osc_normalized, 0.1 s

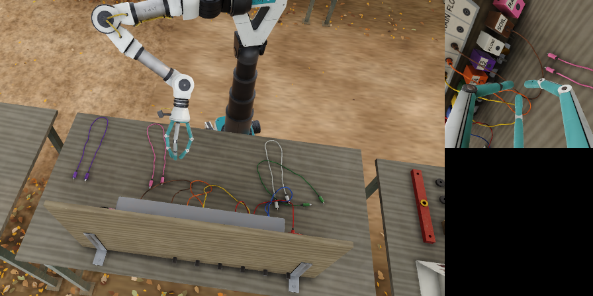R 445 -424 173, 67 -24 -70, -66 24 -71, 25, tips 0 -18 200, 17 10 200, -16 9 200. Base. Camera 1186 -474 1426, -50 16 -85, 23 97 5

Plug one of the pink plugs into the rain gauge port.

[-0.076, -0.088, -0.081, 0.000, 0.000, 0.000, 0.72, 0.000, 0.000, 0.000, 0.000, 0.000, 0.000, 0.000, 0.000, 0.000, 0.000, 0.000, 0.000]
